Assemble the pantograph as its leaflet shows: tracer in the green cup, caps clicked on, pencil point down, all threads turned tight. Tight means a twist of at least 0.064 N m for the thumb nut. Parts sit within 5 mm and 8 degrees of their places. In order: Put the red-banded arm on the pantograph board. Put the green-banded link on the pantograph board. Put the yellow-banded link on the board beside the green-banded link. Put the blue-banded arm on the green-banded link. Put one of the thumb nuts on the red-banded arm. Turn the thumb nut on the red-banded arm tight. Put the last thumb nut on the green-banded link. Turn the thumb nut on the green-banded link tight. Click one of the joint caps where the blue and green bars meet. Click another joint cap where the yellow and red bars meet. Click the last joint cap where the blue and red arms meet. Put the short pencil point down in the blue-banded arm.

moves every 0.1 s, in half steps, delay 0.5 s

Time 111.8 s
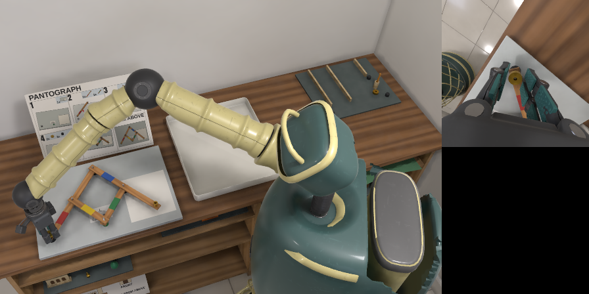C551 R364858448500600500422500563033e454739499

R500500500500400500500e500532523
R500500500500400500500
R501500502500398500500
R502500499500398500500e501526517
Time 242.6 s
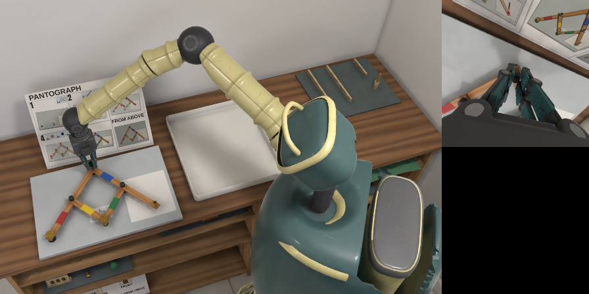C551 R387853519501600500591500542014e489735543

R499516498
R500514500
R500514500
hold
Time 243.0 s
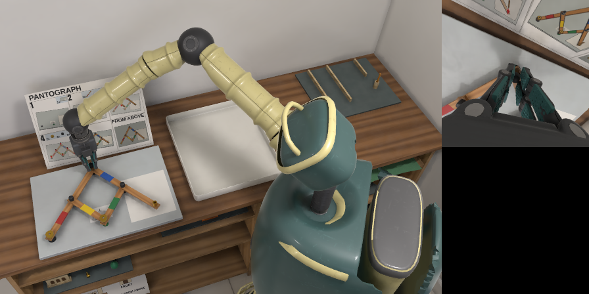C551 R387855519501600500591500542014e489737543

hold
R502508499
R502500499
R502496499
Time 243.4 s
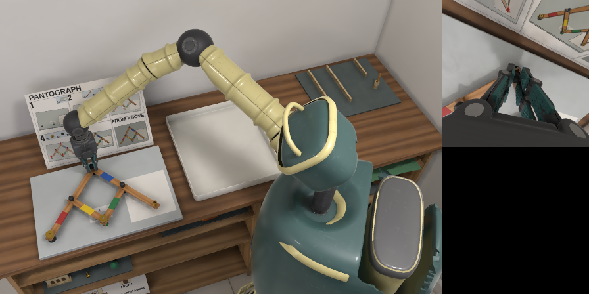C551 R387856519500600500591500542014e488738543

R502492499
R500492500
hold
R500498500498500501500
R501498502
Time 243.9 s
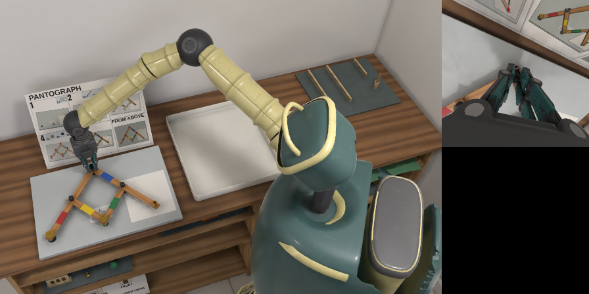C551 R387856519500600500591500542014e488737543

hold
hold
hold
R498498497
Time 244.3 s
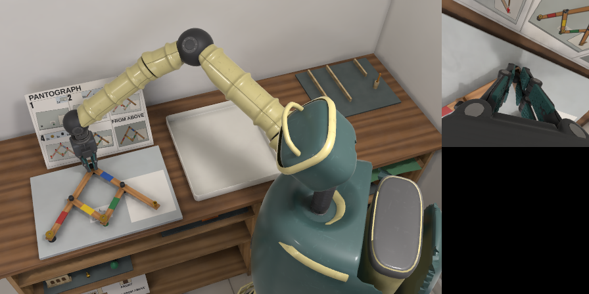C551 R387856519500600500591500542014e488737543

R496498495
hold
hold
R500502497
R502504496
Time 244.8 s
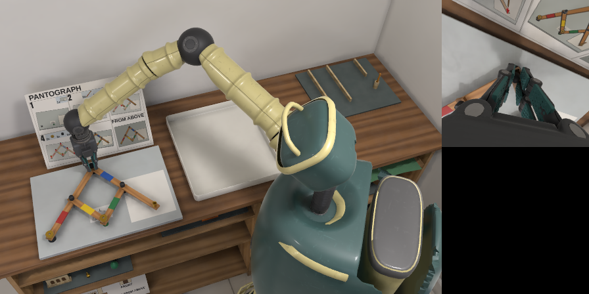C551 R387855519500600500591500542014e488737543

R502504496
R502502496500500500524
hold
hold
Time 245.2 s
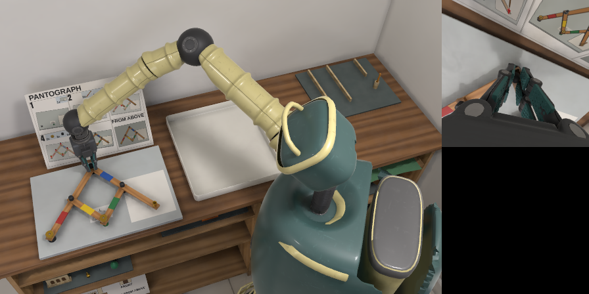C551 R387856519500600500591500542014e488737543

hold
R501498502500500500494
R502490503
R504480502
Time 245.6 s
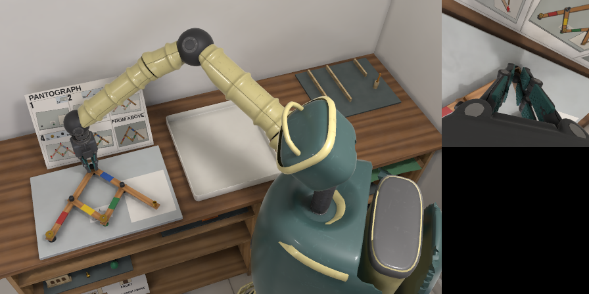C551 R387856518500600500591500542032e488737543

R515474503e518486514
R531474507
R557478514500502500500
R578482518e559466537
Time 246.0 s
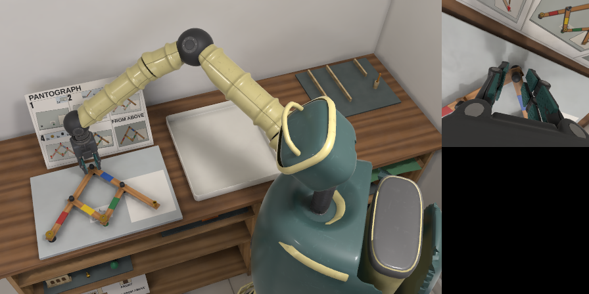C551 R387856518500600500591500542033e488737543

R590484521499502498500e569468543
R594488523499504498500e572470543
R592490524e572472540
R588490522e572476538
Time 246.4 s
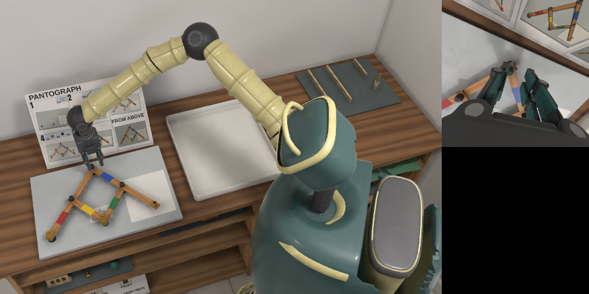C551 R393851520500600500591500542032e492733545

R576490519499502498500e565482531
R565492518500504497500e554486524
R548496513e539490518
R533498507e527494512
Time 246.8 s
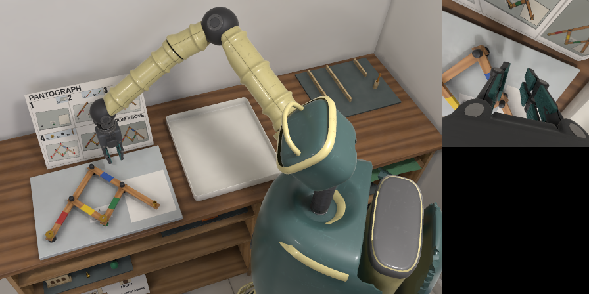C551 R415848525500600500592500540032e511724556

R519496505500502500500
R512498503
hold
hold
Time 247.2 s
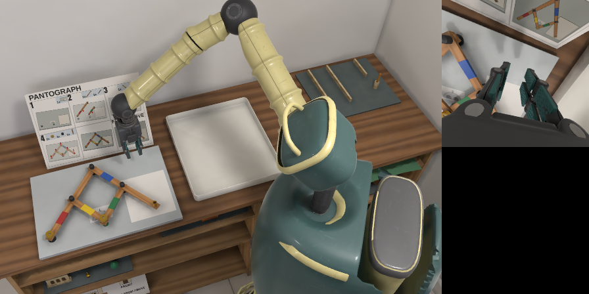C551 R428846529500600500592500539032e521721561

hold
B500500498
B500500492
B500500483
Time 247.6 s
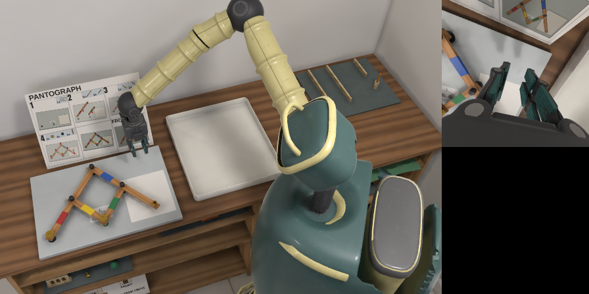C551 R432846530500600500593500538032e526720563

B500500473
R504498502 B500500463
B500500454
B500500447
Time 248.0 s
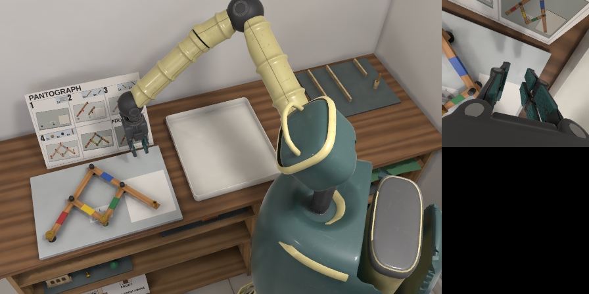C551 R433846531500600500593500537032e528720564

R502500499 B500500440
B500500434
R503498500 B500500429
B500500425
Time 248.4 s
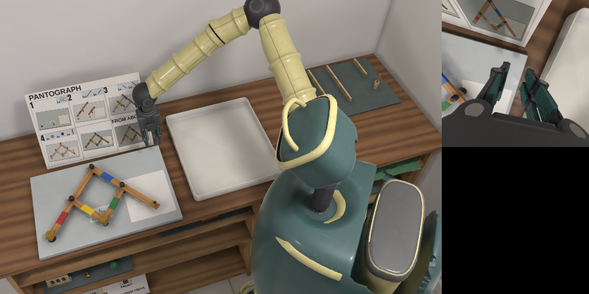C551 R449846547500600500596500526032e546720568

B500500422
B500500421
B500500420
B500500421
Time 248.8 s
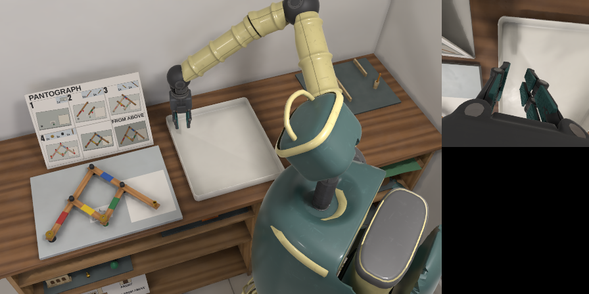C551 R481846570500600500600500507032e580720572

B500500423
B500500426
B500500429
B500500435
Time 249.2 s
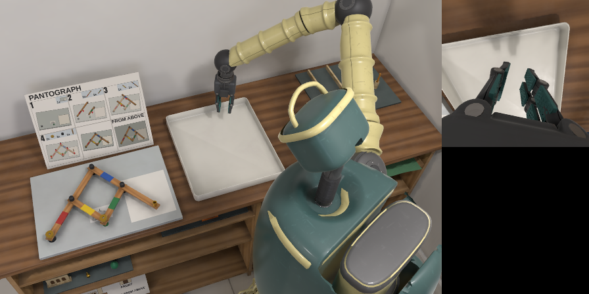C551 R524846589500600500598500483032e621720567

B500500442
R497500500 B500500449
B500500456
B500500464
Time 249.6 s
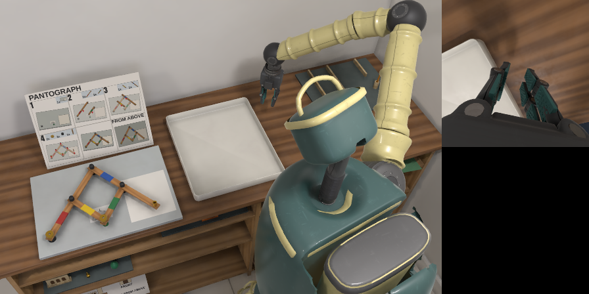C551 R568846596499600500592500461032e658720553

R497498500 B500500474
B500500484
R493500501 B500500493
hold
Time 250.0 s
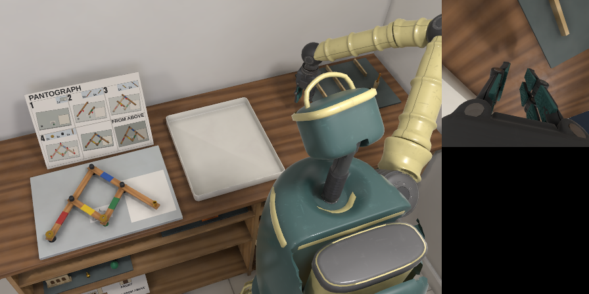C551 R600846596499600500584500446032e681720538

hold
hold
R509498505
R522498516
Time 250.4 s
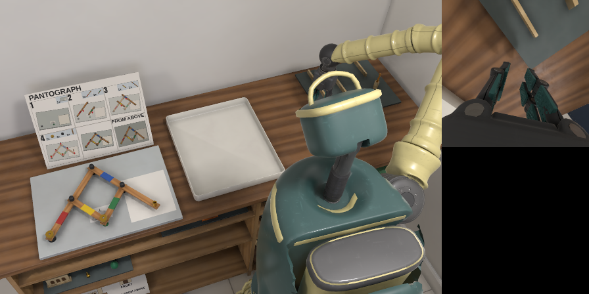C551 R610846594499600500581500442032e688720533

R543498530500502500500
R565496541e537520489
R576496549500502500500e543526487
R582498553500504500500e539526488
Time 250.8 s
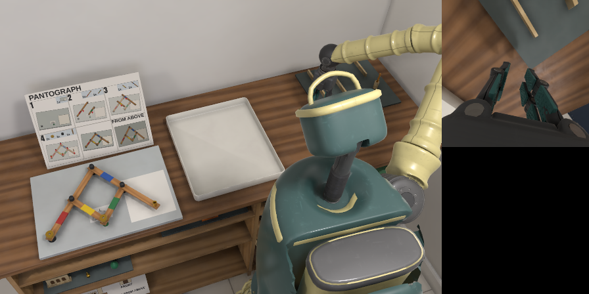C551 R610846594500600500581500442032e688720533

R583496555e534524489
R586494555502502499500e528520491
R586496555502504499500e525522493
R586496555e524524494
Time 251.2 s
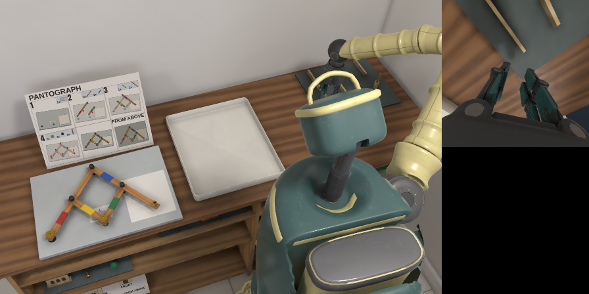C551 R621845602499600500581500441032e693722531

R586496555e519524498
R586496555502502499500e514524502
R583494555500504497500e508524504
R583496555500504497500e503524508
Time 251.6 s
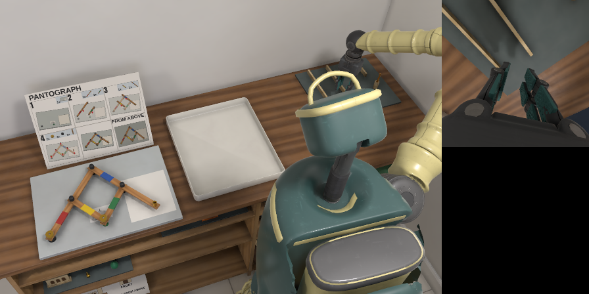C551 R642844616499600500579501439032e702729528

R581496556e502524509
R579494553502502499500e499524511
R568494546e496522511
R555496538502502499500e494520512
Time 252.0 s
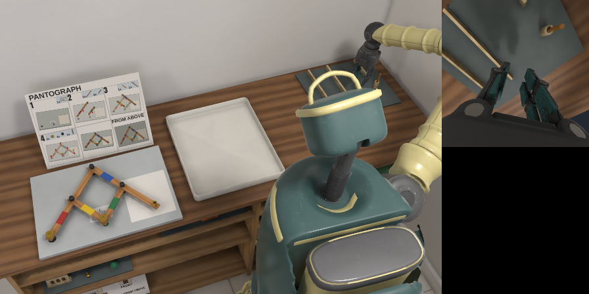C551 R661843628499600499578500437032e705735528

R541496529
R529496521502502499500
R519498511
R509498505
